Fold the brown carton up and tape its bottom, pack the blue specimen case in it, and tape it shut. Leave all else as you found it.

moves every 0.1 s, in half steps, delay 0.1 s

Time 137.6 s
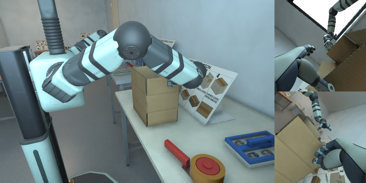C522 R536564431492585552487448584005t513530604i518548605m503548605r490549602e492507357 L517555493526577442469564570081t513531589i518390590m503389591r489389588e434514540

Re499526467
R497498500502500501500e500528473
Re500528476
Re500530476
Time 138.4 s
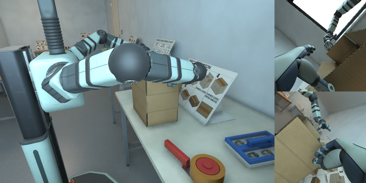C522 R536564431492585552487447584005t513530604i518548605m503548605r490549602e490518343 L517554493526577442469564570081t513531589i518390590m503389591r489389588e434514540

R497498500e505532491
R496498502e505526497 L497498497
R492496512e506514502 L501496487
R489494525 L505494473
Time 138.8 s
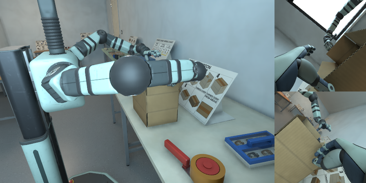C522 R536564431492585552487447584005t513530604i518548605m503548605r490549602e490524341 L517554492526577442469564570081t513531589i518390590m503389591r489389588e434514539

R483492541 L510492458
R479494551 L514494448
R478502555 L515502447
R478512552m500504502 L515514447
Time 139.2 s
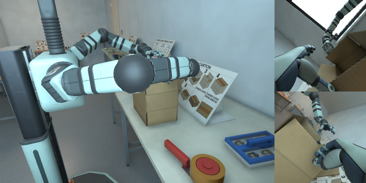C522 R533563440493585552488448584003t513530604i517548605m504545603r490549602e492524343 L521553483526577442469564570081t513531589i518390590m503389591r489389588e437512536

R479524548 L514526448499500502500
R482534545m500505502 L513536452t499499500
R483544538i501505502 L509544463
R485550529i501506502m499504502 L507552471
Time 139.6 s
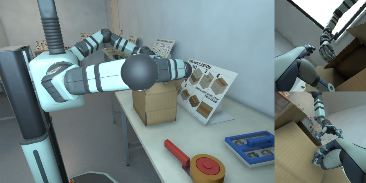C522 R529568450493585552488447584003t513530604i517545604m504547605r490549602e496525349 L524559473525577442468563571081t513532588i518390590m503389591r489389588e443513532

R491550519i500503501m500501501 L503554481
R495540509i499500500m500499500 L502548491
R501504493i500499500m500498499 L500532497500500500500
R504470480 L498514499t500499501
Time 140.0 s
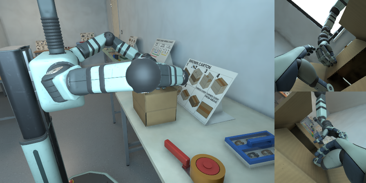C522 R528576453493585552487448584004t513533603i517549606m503550606r490549602e498528352 L525569470525577442468563571081t512531588i518390590m503389591r489389588e448518529

R506456466t500496502 L498506496504500501500
R507456458 L498508493510500504500t500499501
R501456453497504500500t500496502e480488469 L499512492517500507500
R493456451493508499500t500499500 L499516492523500510500
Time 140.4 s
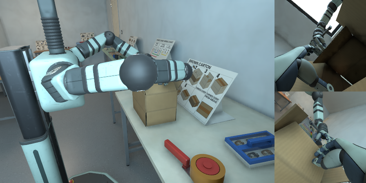C522 R530567446493585552488448584006t513530605i518549606m503549605r490549602e495525348 L525571470524581447467558574081t512531588i518390590m503389591r489389588e449516528

R481456449490514499500t500501500 L501518490529500512500
R471456448487518499500t500502499 L501518490531500514500t501499502
R465458455484520500500 L501520490531500514500
R460460467482522500500 L501520493531500514500
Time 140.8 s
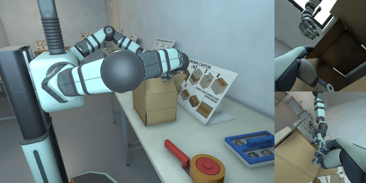C522 R526558435498589546497454589006t513530605i518549606m503549605r490549602e487521337 L526575468515593466462537585081t512531589i518390590m503389590r489389588e451509520

R453464480477526501500 L501520496529500512500
R448468489476528503500 L498518499525498511500m500501501
R446470495475530504500 L498518499523498510500
R446474498475532504500 L498518499522500511500t501500500
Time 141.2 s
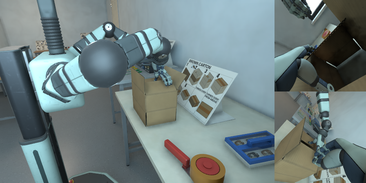C522 R516551430504595531516469594005t513531605i518549606m503549605r490549602e479515331 L526579468506599486460515590081t512531589i518389590m504388590r489388587e453503510

R446480503475530504500e490452520 L497516500516500509500t502500500m500502502
R448486508475530507500 L497514500512500505500m500503502
R448494513477532511500 Li499501500
R447500518477532511500 Lt501500500m500504503
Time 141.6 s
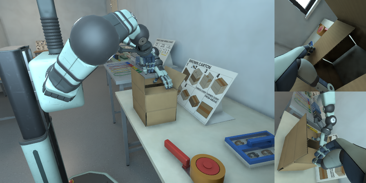C522 R505547430504599512539487591005t513531605i518549606m503549605r490549602e475504335 L526580467502600497459504591081t513531589i518390590m503388589r489388587e455502504

R446500519477530511500e497442558
R449500519478530513500 Lm500504503
R453502520478530513500 Lm500505503
R459504520479528511500 Lm500505504
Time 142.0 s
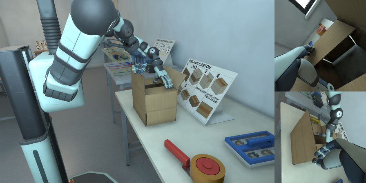C522 R493547434496600496558506581005t513531605i518549606m503549605r490549602e474492347 L526580467502600497460504591081t513531589i517390589m503388589r489388587e455502504

R473510522482526514500 Lm500505504
R486516522484526515500 Lm500506504
R496520523485526517500 Li501500500
R500522524485524517500 Lm500507504
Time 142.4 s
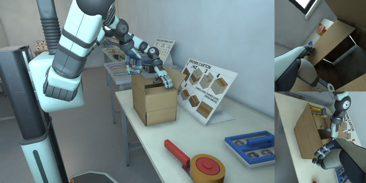C522 R488550438483597485571523566005t513531605i518549606m503549605r490549602e472483362 L526580467502600497460504591081t513531589i517390589m503388590r489388587e455502503

R500522524485524517500
R500520524485522517500
R501516517489518512500 Lt500501500m500507505
R501512511493512508500 Lt499500500
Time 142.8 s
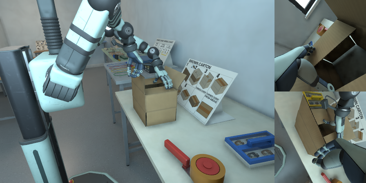C522 R488554443468592479577539550005t513531605i518549606m503549605r490549602e474481375 L526580467502600496460504591081t513531589i518390589m503388590r489388587e455502503

R498504506498506506500 Lm500508505
R499500502 Lt498500500
R500500500500500500500 Lt499500500
Lm500508505
Lt499500500m500508505
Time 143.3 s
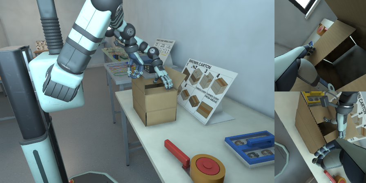C522 R488555444464591478578542546005t513531605i518549606m503549605r490549602e475482379 L526580467502600496459504591081t513532589i518390589m503388590r489388587e455502503

R509496502 Lm500509505
R520494507 Lt499499500
R533494513 Lt498499500
R542496516 Lt499499500m500509504
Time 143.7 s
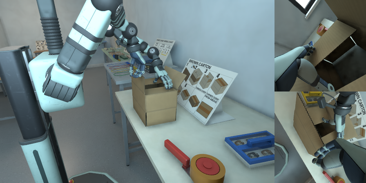C522 R491555445464591478578542546005t513531605i518549606m503548605r490549602e475482380 L526580467502600496459504591081t512532589i518390589m503389591r489388587e455502503

R546504517 Lt500499500
R544514517
R542522516m500504501 Lm502509504
R541530514501498498500e528524519 Lt502500501
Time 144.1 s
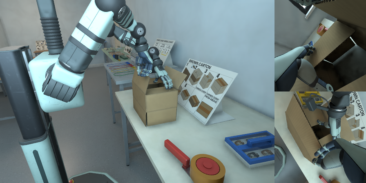C522 R501556448464591478578542546003t513531605i518549606m503544604r490547602e477483385 L526580467502600497459504591081t511531588i518390589m502389591r489388587e455502503

R535538512501496498500m500507502r500503501 Lt503500501
R530542508503490497500m500507503
R523540501507480492500m500507503 Lm502508504
R515538495509472489500
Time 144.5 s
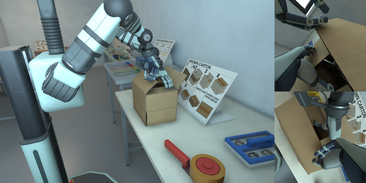C522 R509563450468592478577539550004t513531605i518549606m503547605r490549602e482487388 L526580467502600496459504591081t513531589i518390589m503390591r489388587e455502503

R509532489512468489500m500506502
R505530486511468491500
R497528482511470491500r500499500
R490526481509474492500 Lt501500501
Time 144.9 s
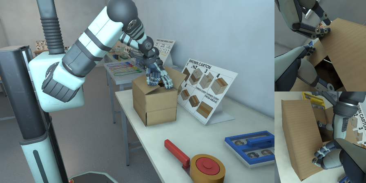C522 R511569449481596479566528569006t513531604i518549606m504550606r490550602e485491381 L526580467502600497459504591081t513531589i518390589m504390591r489388587e455502503

R487526481509476492500 Lm501507505
R487524481508478494500m499503502
R488522484507482495500 Lt499499500
R489518488504488498500m500501501 Lm500507504
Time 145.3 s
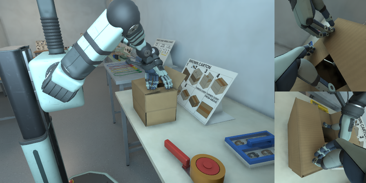C522 R509573445490598484555519582006t513531604i518548606m503550606r490549602e487493372 L526580467502600497459504591081t514531589i518390589m505390591r489388587e455502503

R494512492502494501500i500500499m500501501
Rm500500501 Lm499506503
R494510495499500502500 Lt498500500
R494510495m500500501 Lt498500501m498506503
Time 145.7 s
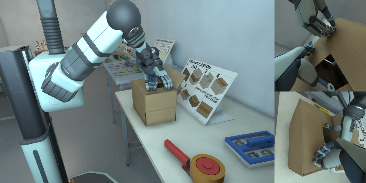C522 R509574445492599486552517584005t513531604i518548605m503550605r490549602e487494369 L526580467502600497460504591081t514531589i518390589m505390591r489388587e455502503

Ri500500501m500500501
Lt497499501
Lm498505503
L499502504t497499500m497505503
L498484509
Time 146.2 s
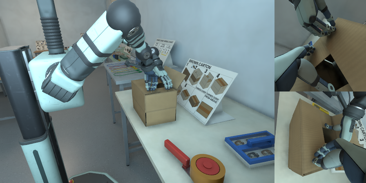C522 R509574445492599486552516584005t513531604i518548605m503549606r490549602e487494369 L526580467502600497460504591081t513531589i518390589m505390591r489388587e455502503

Ri499501500 L497458516
L494426522m499502500
L492406525500498500500t501500500m501496498
Ri500503501 L492414525498492499500m502495497
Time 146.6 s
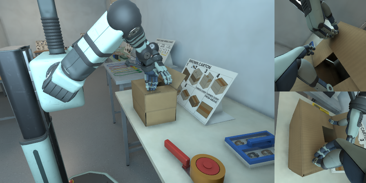C522 R509574445492599486552516584003t513531604i517546605m503548605r490549602e487494369 L525572471501600497459503591081t511531589i518390589m502395594r489388587e451498505

Ri500504501 L494434524498484499500t502501500
L499456526498478499500
L500470527497472497500
Ri501504501 L500476527497470497500
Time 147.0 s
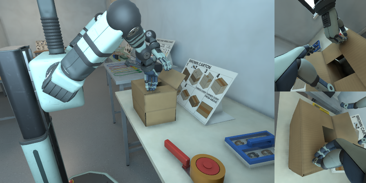C522 R509574445492599486552517584004t513531605i517547605m503548605r490549602e487494369 L525557476503600497450504586081t513531589i518390589m504390591r489388587e444491507

Ri501505502m500502501 L500476527497470497500
L502476525497470497500e475486513
L502478525497472497500e477488511
Ri500506502m500502501 L500482521497476497500
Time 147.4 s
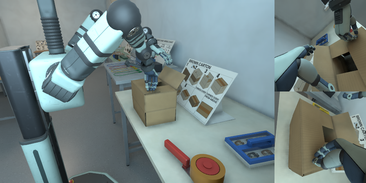C522 R509574445492599486552517584004t513531605i518547605m503548605r490549602e487494369 L525552482506600495432508572081t513531589i518390589m504390591r489388587e438486509

L501488514498484499500
L500492506498492499500
Rm500502501
Ri501507502
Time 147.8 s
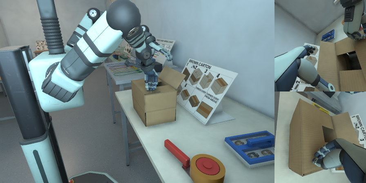C522 R509574445492599486552517584004t513531605i517547605m503548605r490549602e487494369 L525549486508599494423510563081t513531589i518390589m504390591r489388587e435484510

hold
Li500500501
Lt500498502i500503504m500501501r500501501
Lt500492507i500510509m500506506r500504504
Ri500508502 Lt500485511i500516512m500512510r500511509
Lt501483511i500517510m500514510r500514510
